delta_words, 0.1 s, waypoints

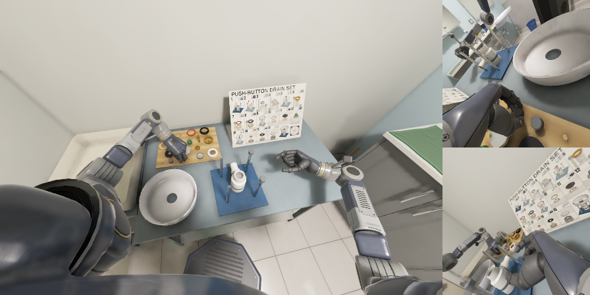R 247 514 322, -97 14 -21, -21 0 98, 28, tips 15 17 124, 15 76 125, 7 44 74, -10 40 66, -22 39 59. L -218 638 427, 0 100 0, -85 0 52, 13, tips 14 -32 124, 24 -60 125, 6 -61 125, -10 -43 56, -22 -42 51. Base. Head 13 52. Camera 665, 0 79 62, 100 0 0

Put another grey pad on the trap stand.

R away 1 close 1t500500501i500500500m500500500r500501499l500500500 L right 5 up 19 near 5 tipaway 0 close 13t501487496i498506498m500506497r500500500l500500500 B500500500 E500498
